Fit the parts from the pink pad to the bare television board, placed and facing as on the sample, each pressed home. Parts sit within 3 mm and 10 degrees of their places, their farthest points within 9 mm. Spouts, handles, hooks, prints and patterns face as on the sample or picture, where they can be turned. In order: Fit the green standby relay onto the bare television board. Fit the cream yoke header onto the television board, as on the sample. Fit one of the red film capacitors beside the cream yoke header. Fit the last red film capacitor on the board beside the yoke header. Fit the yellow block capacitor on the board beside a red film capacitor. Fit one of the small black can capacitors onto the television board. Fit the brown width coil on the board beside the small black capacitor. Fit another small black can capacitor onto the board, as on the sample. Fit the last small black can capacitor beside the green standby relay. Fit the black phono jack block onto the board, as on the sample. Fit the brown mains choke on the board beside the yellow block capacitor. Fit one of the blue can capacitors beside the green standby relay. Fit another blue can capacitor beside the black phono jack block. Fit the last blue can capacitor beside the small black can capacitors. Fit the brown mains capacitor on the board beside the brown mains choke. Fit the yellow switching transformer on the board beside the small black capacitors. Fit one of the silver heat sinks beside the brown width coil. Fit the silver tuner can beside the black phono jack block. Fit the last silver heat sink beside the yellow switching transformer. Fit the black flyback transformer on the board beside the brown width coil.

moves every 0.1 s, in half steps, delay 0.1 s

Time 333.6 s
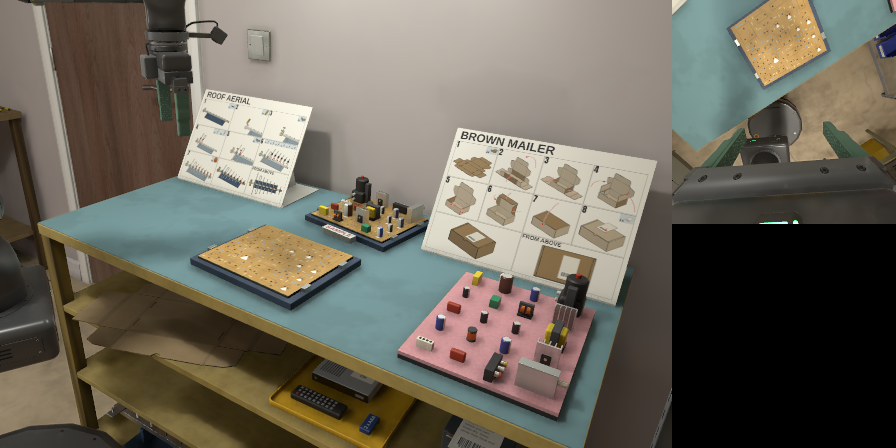C524 R431559489500600500549500413110e340489474

hold
B500498501
B501494502
B502487505
R501500498 B504480508
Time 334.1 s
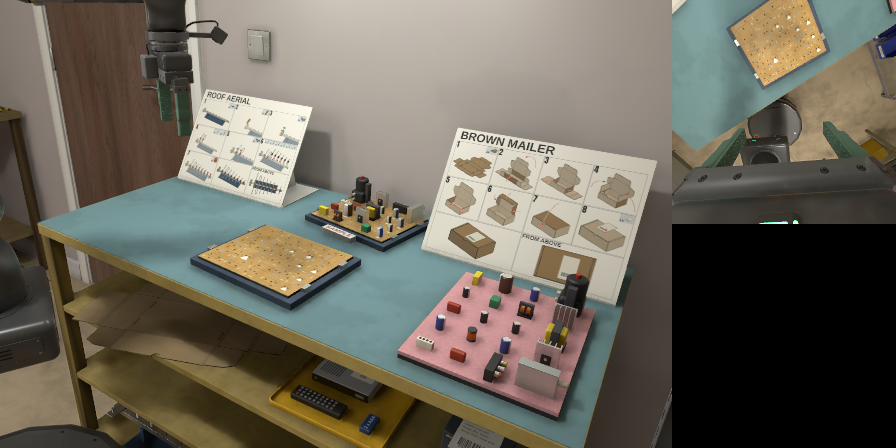C524 R432559488500600500549500413110e341489474

B505473511
B506468513
B507462515
B508456517
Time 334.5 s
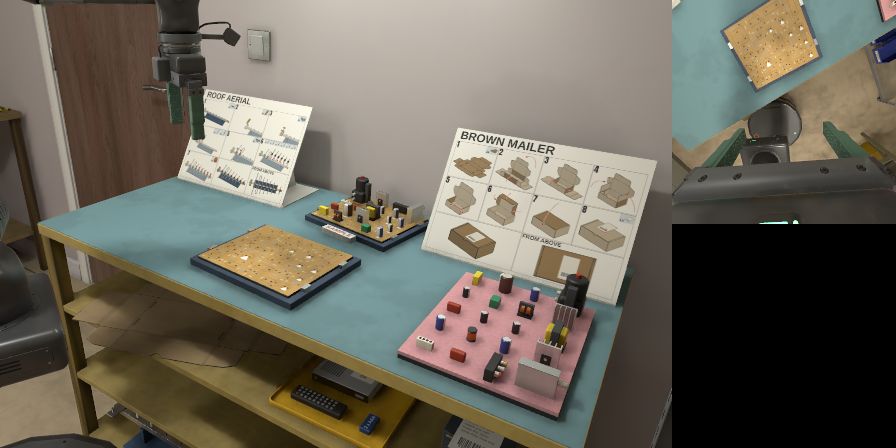C524 R439559482500600500552500415110e347489466

B509451519
B510447521
B511443523
B512438525
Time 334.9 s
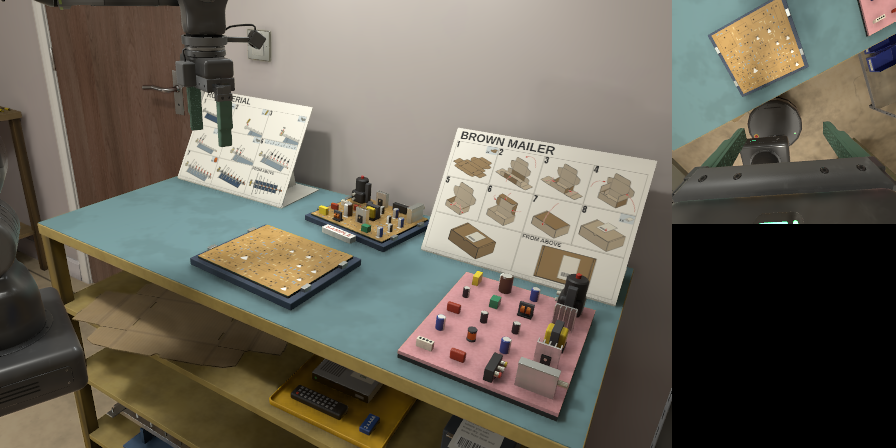C524 R452559473500600500557500418110e361489451

B513435526
B514432527
B514430528
B514428528
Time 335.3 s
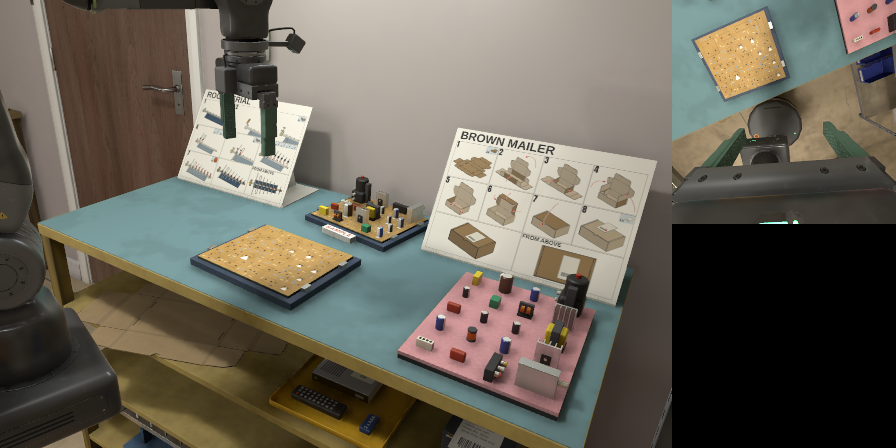C524 R470559461500600500563500423110e380489433

B514427529
B515427529
B515427529
B515427529
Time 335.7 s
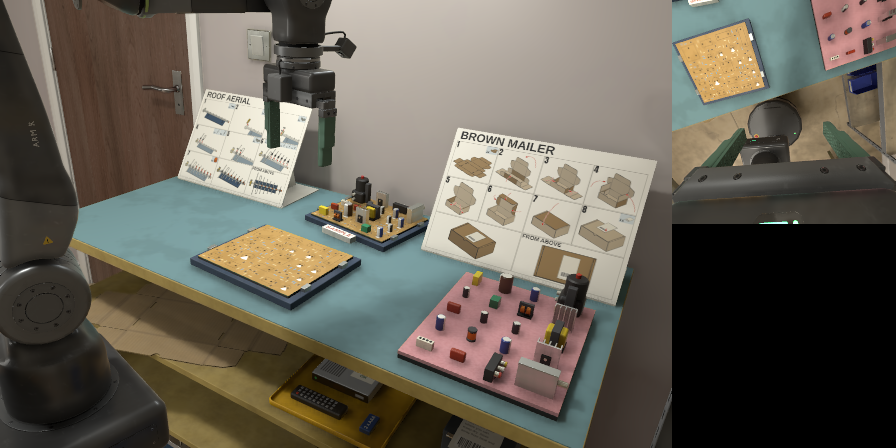C524 R491559450500600500570500428110e404489415

B514429529
B514431528
B513433526
B512436525
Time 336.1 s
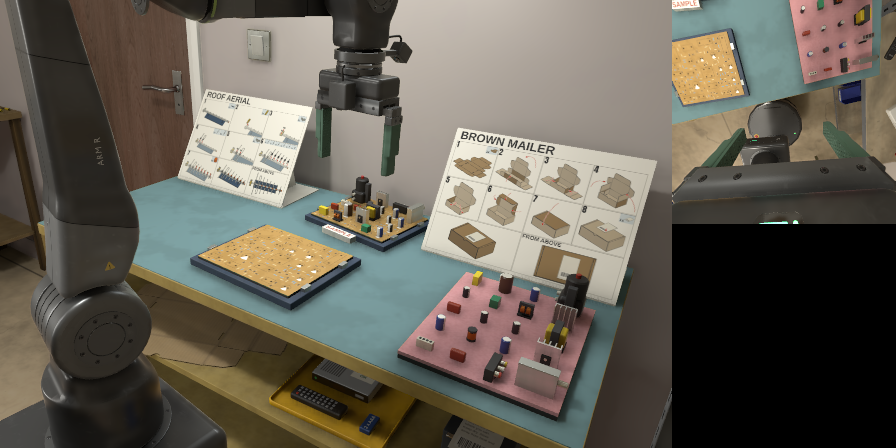C524 R514559440500600500576500435110e434489395

B511440524
B511444523
B510448521
B509453518
